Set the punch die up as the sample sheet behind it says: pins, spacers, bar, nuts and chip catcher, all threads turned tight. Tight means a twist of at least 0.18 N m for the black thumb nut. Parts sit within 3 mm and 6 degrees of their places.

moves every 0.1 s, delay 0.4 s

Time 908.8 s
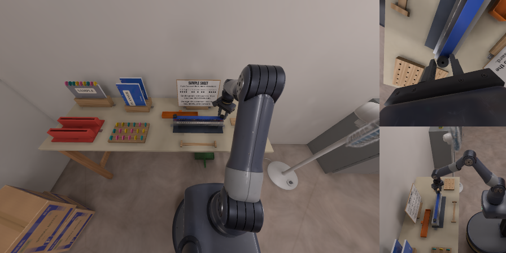C552 R551654391499600500419499558036e545548323 E500552

R500500499501448500500
R501499499500448500500
R501499499500448500500
R500499499500447500500
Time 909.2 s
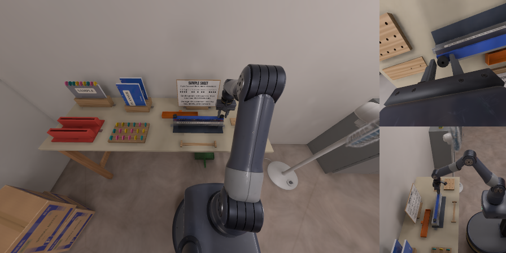C552 R551654391500600500401500484036e545548323 E500552

R500499499501447500500
R500500499501448500500
R501500499500448500500
R500499499500448500500
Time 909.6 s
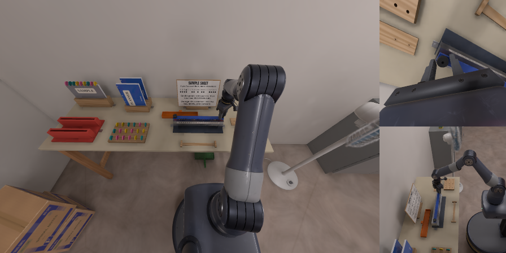C552 R551654391500600500441500419036e545548323 E500552

R500499499500448500500
R500499499501448500500
R500499499501447500500
R501499499500450500500
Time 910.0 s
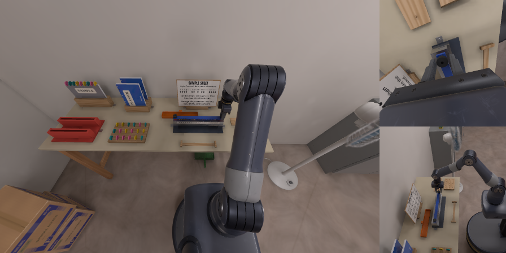C552 R551654391500600500516500401036e545548323 E500552

R501500499500462500500
R500501499500476500500
R500500499500488500500
hold
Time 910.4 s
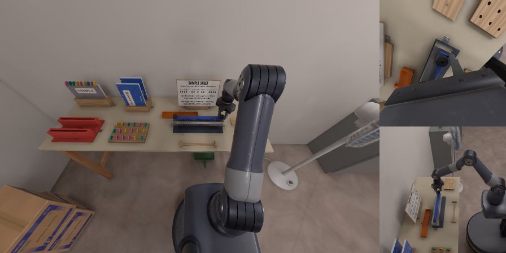C552 R551654391500600500580500440036e545548323 E500552

hold
R500499499501500500481
hold
hold
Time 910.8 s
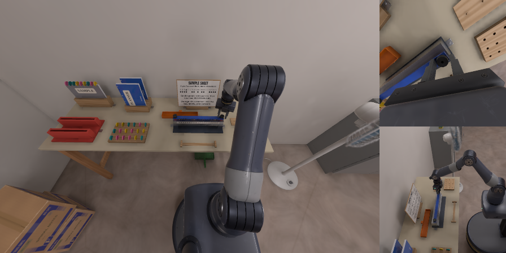C552 R551655391500600500595500469036e544548323 E500552

hold
R501499499500503500500
R501499499500514500500
R501499499500527500500
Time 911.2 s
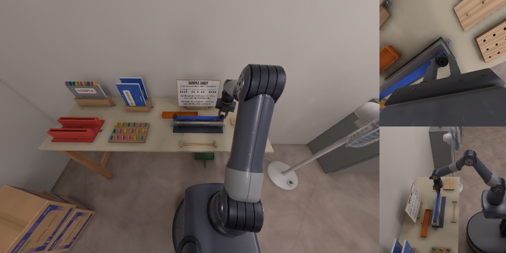C552 R551655391500600500595500469026e544548323 E500552

R501499499499540500500
R501499499499548500500
R501499499500551500500
R501499499500552500500
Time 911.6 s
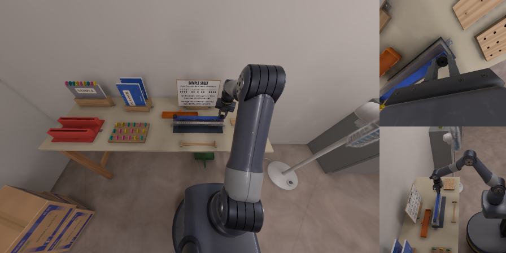C552 R551655391500600501590500456025e545548323 E500552

R501499499499553500500
R502499498499553500500
R502499498499553500500
R502499498499552500500
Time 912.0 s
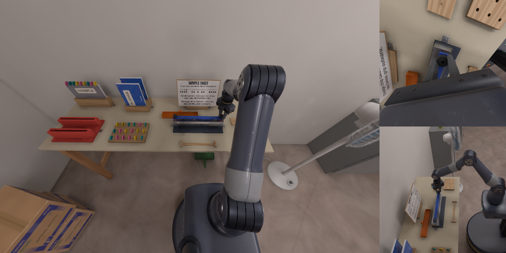C552 R551655392500600501539501408025e545548323 E500552

R502499498499553500500
R501499497499553500500
R501499497499553501500
R501499497499552501500
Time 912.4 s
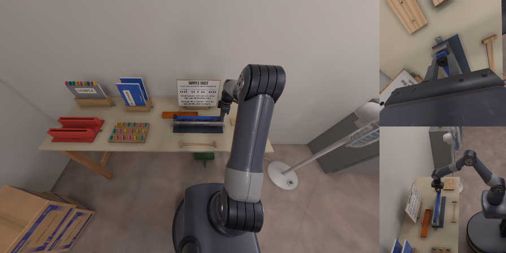C552 R551655392500600501463501407025e545548323 E500552

R501499497499552501500
R501499497499552501500
R501499497499553501500
R500499497499553501500
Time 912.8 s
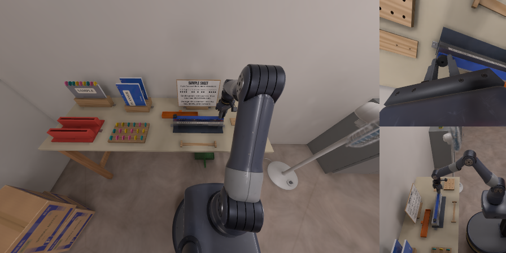C552 R551655392500600501408500461025e544548322 E500552

R500499497499553501500
R500499497499552501500
R500499497500552500500
R500499497500553500500
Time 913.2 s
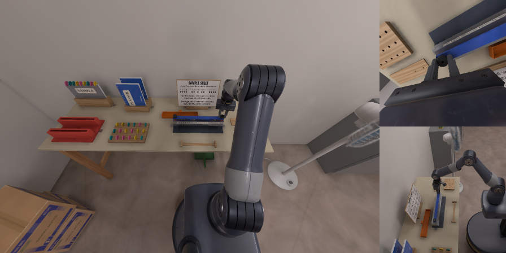C552 R551655392500600500407500537025e545548323 E500552

R500499497499553501500
R499499498499552501500
R499499498500553500500
R499499498500552500500
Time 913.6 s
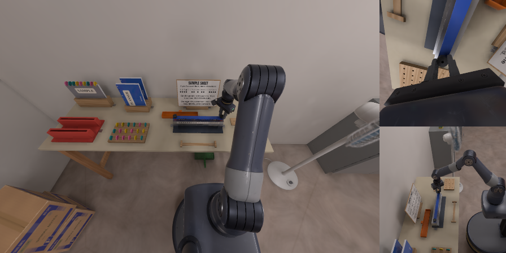C552 R551655392500600500460500592025e545548323 E500552

R499499498499552501500
R499499498499553501500
R500499499500553500500
R500499499500550501500
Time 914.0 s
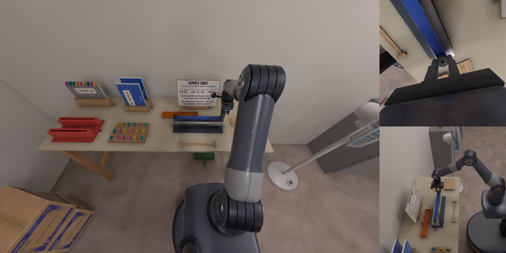C552 R551655392500600500536500593025e544548323 E500552

R500499499500538501500
R500499499500524500511
R500499499500512500500
R500499499500504501500
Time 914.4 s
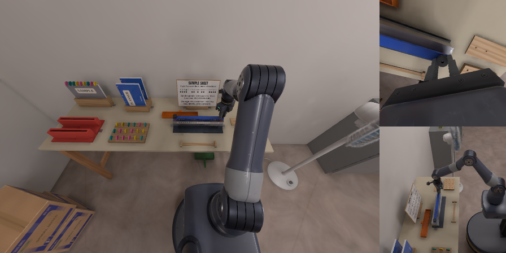C552 R551655391500600500591500540025e544548323 E500552

hold
R501499499500498500500
R500499499500486500500
R500499499500473500500
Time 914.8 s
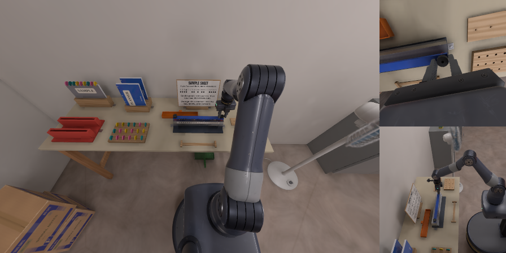C552 R551655391500600500600500510036e545548323 E500552

R500499499500461500500
R500499499500452500500
R500499499500448500500
R500500499501447500500
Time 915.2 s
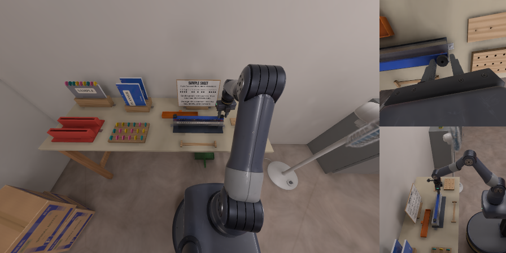C552 R551655391500600500597500524036e545548323 E500552

R500500499501448501500
R501499499500448500500
R501499500500448500500
R500499500500447500500
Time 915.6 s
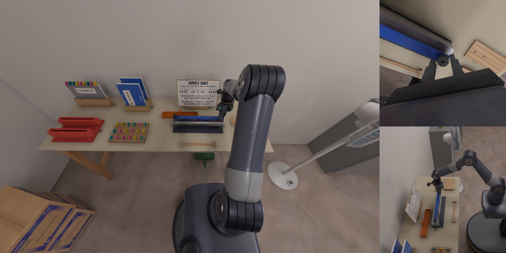C552 R551655391500600500558500581036e544548323 E500552

R500499499500448500500
R500499499500448500500
R500499499500449500500
R501500499501448500500
